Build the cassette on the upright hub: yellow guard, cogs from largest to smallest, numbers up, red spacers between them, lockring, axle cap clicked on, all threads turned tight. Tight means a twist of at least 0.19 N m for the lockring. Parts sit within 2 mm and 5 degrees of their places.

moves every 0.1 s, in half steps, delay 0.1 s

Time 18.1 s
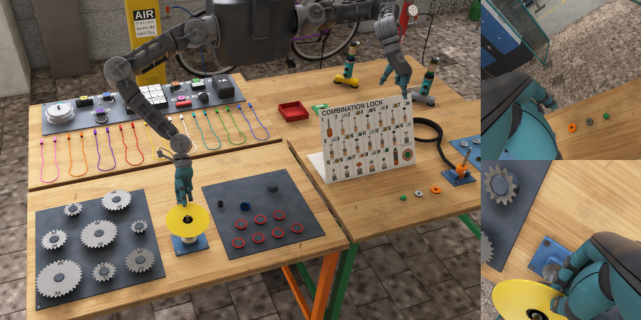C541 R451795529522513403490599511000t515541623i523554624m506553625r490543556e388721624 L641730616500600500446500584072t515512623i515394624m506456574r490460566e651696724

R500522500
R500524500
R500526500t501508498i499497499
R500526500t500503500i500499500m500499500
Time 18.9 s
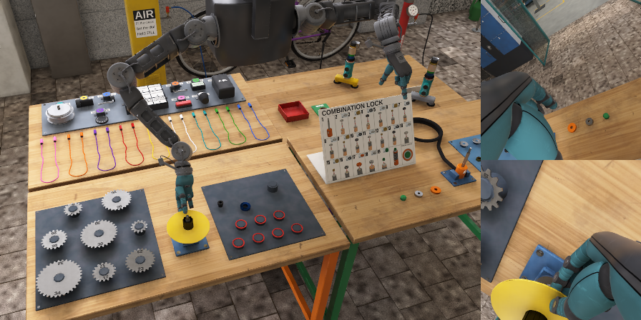C541 R451804528522513403490599511003t515538624i523556625m506556625r490543556e390726623 L641730616500600500446500584072t515512623i515394624m506456574r490460566e651696724

R499500506m500505500r500499505
R495500518r500499506
R492500528i500500501r500499506
R490498536
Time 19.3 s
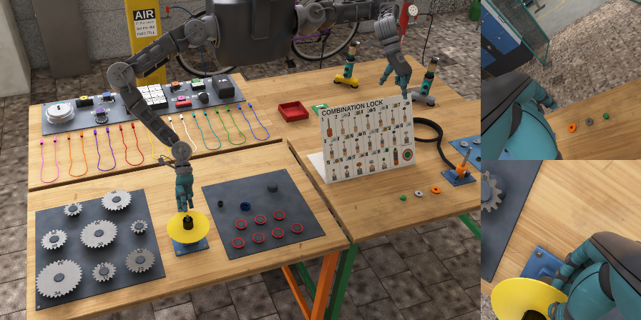C541 R451804531522514403490599512013t514533624i523561625m506561625r490541562e389725624 L641730616500600500446500584072t515512623i515394624m506456574r490460566e651696724

R491492538r500499503
R493476530
R495454518
R499428506t500499500
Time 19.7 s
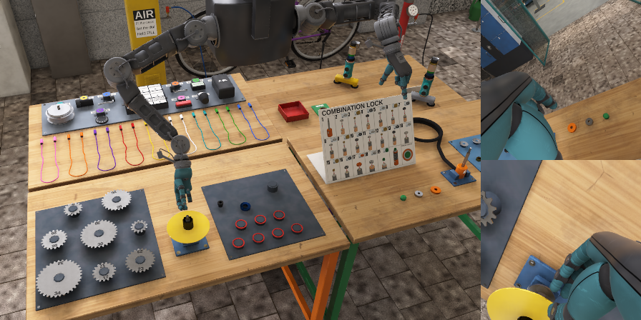C541 R449800538522514403490599512013t515533624i523561626m506561625r490540566e385719628 L641730616500600500446500584072t515512623i515394624m506456574r490460566e651696724

R500410500
R501404498
R501410498
R501430498
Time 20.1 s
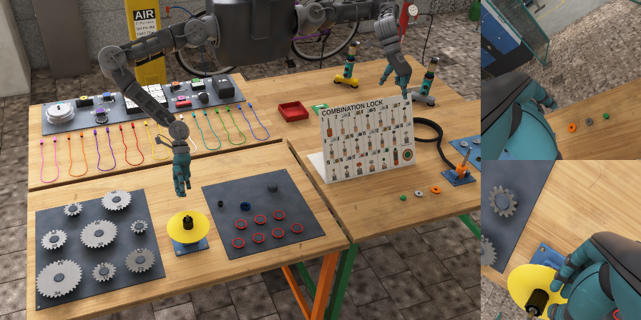C541 R449782538522514403490599512014t514532624i523561626m506561625r490540566e381709631 L641730616500600500446500584072t515512623i515394624m506456574r490460566e651696724

R501454498
R500476500
hold
hold
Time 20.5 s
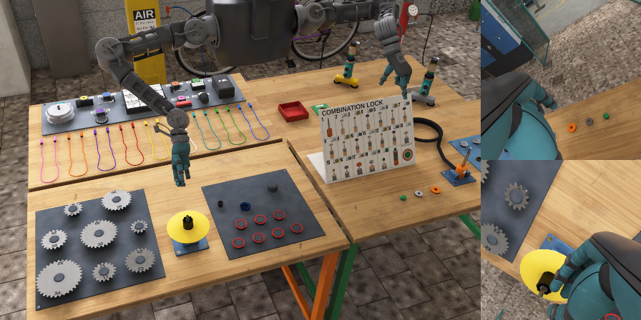C541 R449774538522514403490599512014t514532624i523561626m506561625r490540566e380706632 L641730616500600500446500584072t515512623i515394624m506456574r490460566e651696724

hold
R502496501
R500490500
hold
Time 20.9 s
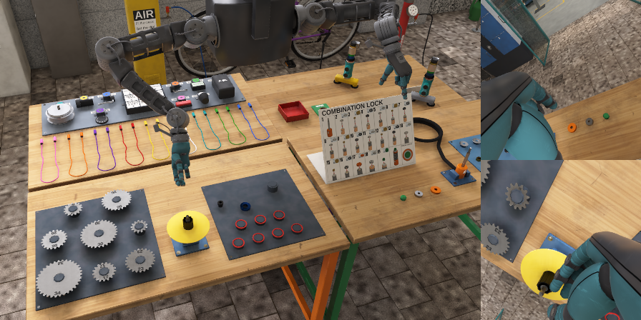C541 R449773538522513403490599511014t514532624i523561626m506561625r490540566e380705632 L641730616500600500446500584072t515512623i515394624m506456574r490460566e651696724

hold
hold
L500484500
L500464500
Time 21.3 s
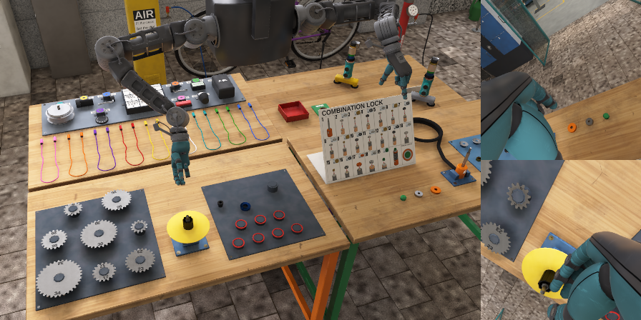C541 R449772538522513403490599511014t514532624i523561626m506561625r490540566e380705632 L641729616500600500446500584072t515512623i515394624m506456574r490460566e651696724

L500442500
L500426500
L500418500
L500420500
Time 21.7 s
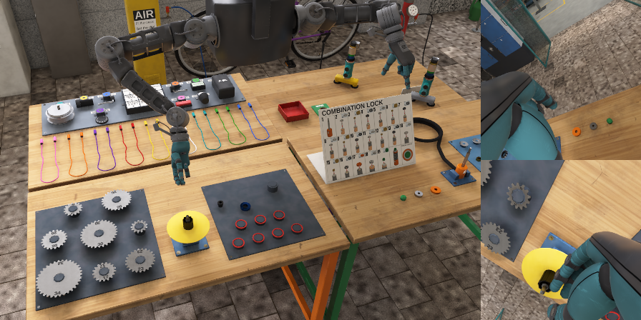C541 R449772538522513403490599511014t514532624i523561626m506561625r490540566e380705632 L641715616500600500446500584072t515512623i515394624m506456574r490460566e653700718

L500438500
L500458500
L500478500
hold
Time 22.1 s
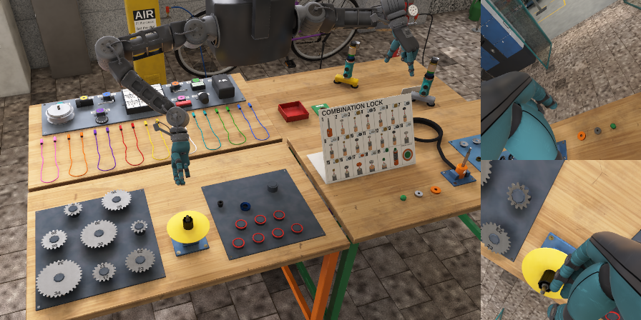C541 R449772538522513403490599511014t514532624i523561626m506561625r490540566e380705632 L641705616500600500446500584072t515512623i515394624m506456574r490460566e654703711

hold
hold
B503500505
B512500518
B525500536
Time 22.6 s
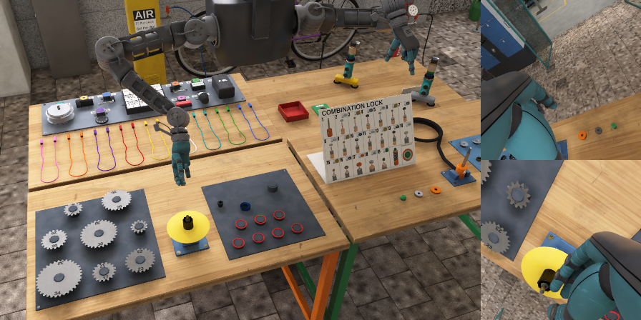C541 R452773536524514404489599511014t514532624i523561626m506561625r490540566e382705628 L643705617500600500444500583072t515512623i515394624m506456574r490460566e654703712

B537499552
B543498561
B543496562
L501500503 B531495555
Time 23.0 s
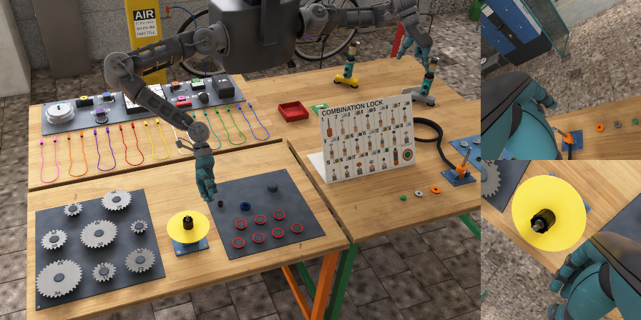C541 R484772512539513409488599509014t514532624i523561626m506561625r490540566e399705593 L659705624500600500431500573072t515512623i515394624m506456574r490460566e654703719

R499500502 B513498541
B501501523
hold
hold
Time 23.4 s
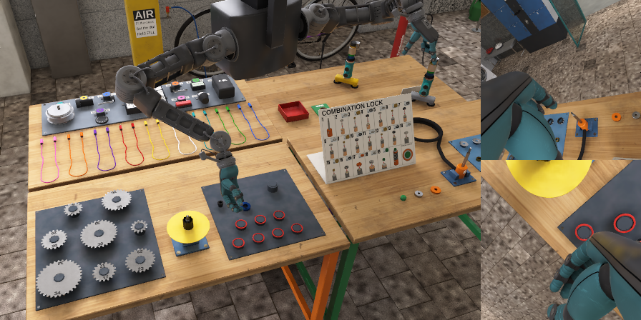C541 R499773508546514413487599509014t514532624i523561626m506561625r490540566e408705580 L664705633500600500426500567072t515512623i515394624m506456574r490460566e651703728

hold
hold
hold
hold
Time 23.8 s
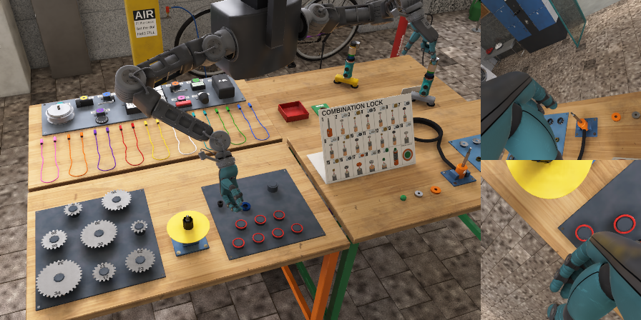C541 R498772507546514412487599508014t514532624i523561626m506561625r490540566e407705580 L664705632500600500426500567072t515512623i515394624m506456574r490460566e651703727

hold
hold
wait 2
R500498500e499504502 L500498500e502510492
Re496508503 Le505520487
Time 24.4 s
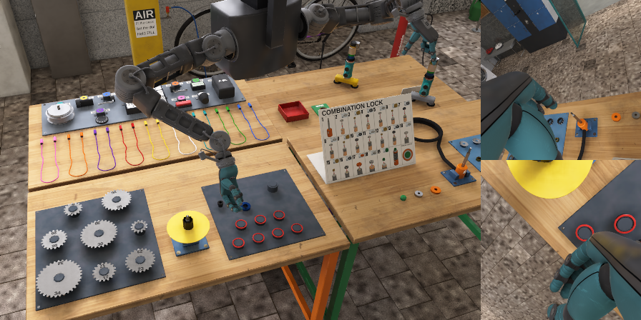C541 R498772507546513412487599508014t514532624i523561626m506561625r490540566e407705580 L664705632500600500426500567072t515512623i515394624m506456574r490460566e651703727

Re495512504 Le506528480
Re495514504 Le508530477
Re495516506 Le508534472
Re495520506 Le510536469
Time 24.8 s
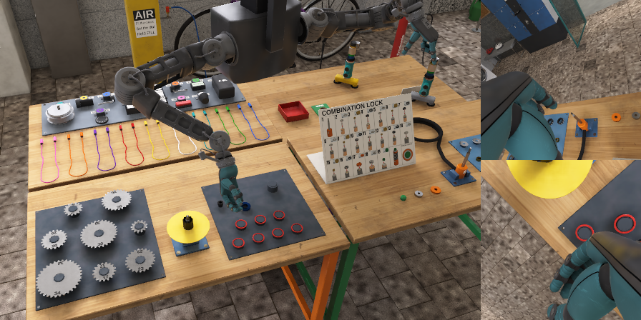C541 R498772507546514412487599509014t514532624i523561626m506561625r490540566e406708581 L664705632500600500426500567072t515512623i515394624m506456574r490460566e653709722

Re494522508 Le509538466
R501498498e494524508 Le510538464
Re494526508 Le508536463
Re494528508 Le508534463
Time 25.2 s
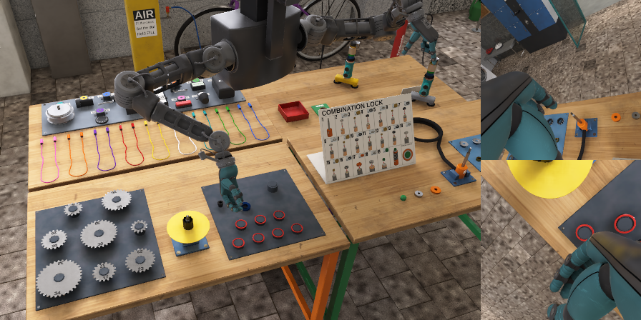C541 R498772507546514412487599508014t514532624i523561626m506561625r490540566e405713583 L664705632500600500426500567072t515512623i515394624m506456574r490460566e654717715

Re494528508 Le508532463
Re494528508 Le506528467
Re496528507 Le504516480
Re496528507 Le501506494
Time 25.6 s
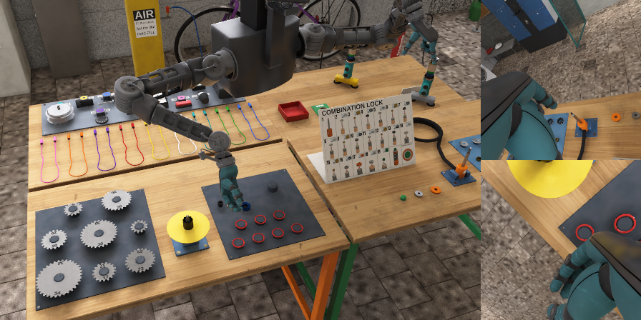C541 R498772507546514412487599508014t514532624i523561626m506561625r490540566e404719585 L664705632500600500426500567072t515512623i515394624m506456574r490460566e655723709

Re496528507 L499500502e499502497
Re496530507 Le499504497
Re497532505 Le498506495
R501500498e497530505 Le497506492
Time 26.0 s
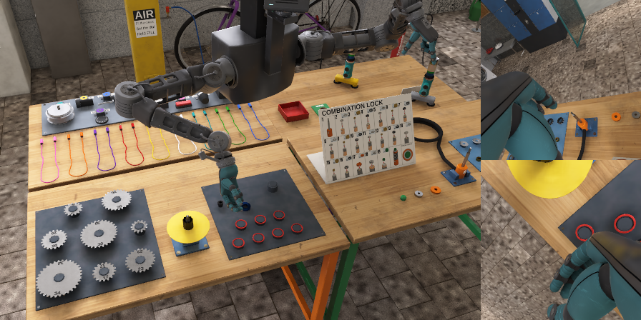C541 R498772507546514412487599509014t514532624i523561626m506561625r490540566e403726586 L664705632500600500426500567072t515512623i515394624m506456574r490460566e655724708

Re495524504 L498500499
R500502500e499518502 Le498502499
Re496510503
L502502501
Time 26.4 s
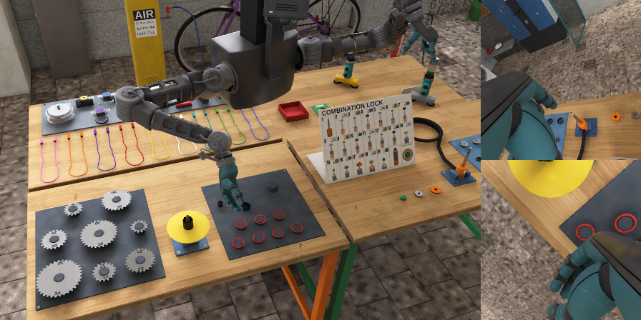C541 R498772507546514412487599509014t514532624i523561626m506561625r490540566e403730586 L664705632500600500426500567072t515512623i515394624m506456574r490460566e655724707

hold
hold
R500502500
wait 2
R481502497503504499500
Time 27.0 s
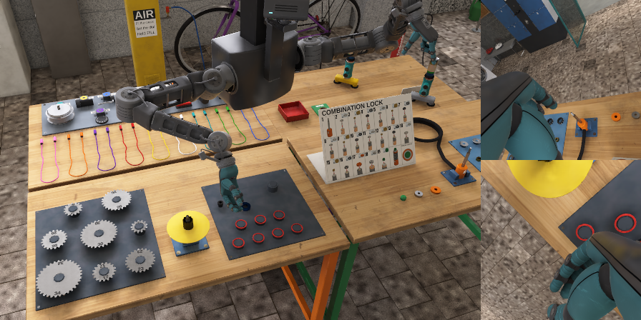C541 R498772507546514412487599508014t514532624i523561626m506561625r490540566e403730586 L664705632500600500426500567072t515512623i515394624m506456574r490460566e655724707

R460504495505510498500
R430506490511516497500
R412508487514522496500
R399510485516524495500
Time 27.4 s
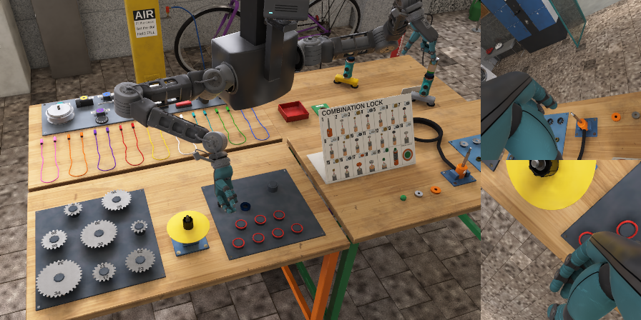C541 R488773506539517410490598515014t514532624i523561626m506561625r490540566e400723593 L664705632500600500426500567072t515512623i515394624m506456574r490460566e655724707

R396512483519526494500
R392510482518526496500
R392510482516526495500
R393514484516528495500e493482530
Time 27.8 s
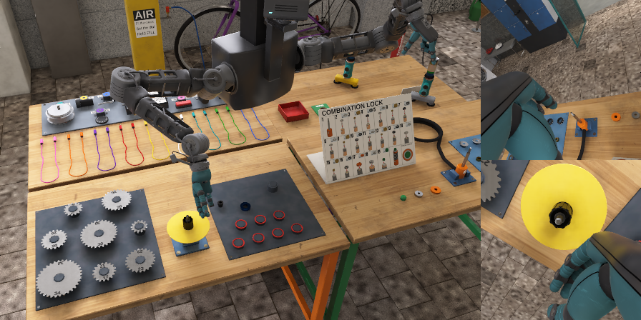C541 R465776502523528407497596528014t514532624i523561626m506561625r490540566e397715602 L664705632500600500426500567072t515512623i515394624m506456574r490460566e655724708

R393518484515528497500
R396526483514528499500
R397530482512530499500
R400534484511532501500
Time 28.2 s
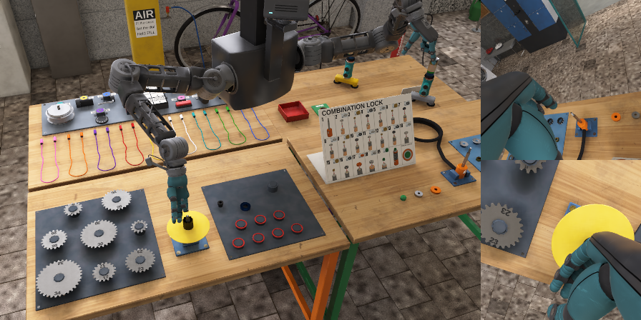C541 R443781499505537407507592538014t514532624i523561626m506561625r490540566e397713606 L664705632500600500426500567072t515512623i515394624m506456574r490460566e655724707

R400538484511532501500
R400538484509530500500
R398538483509530500500
R398536483511530501500
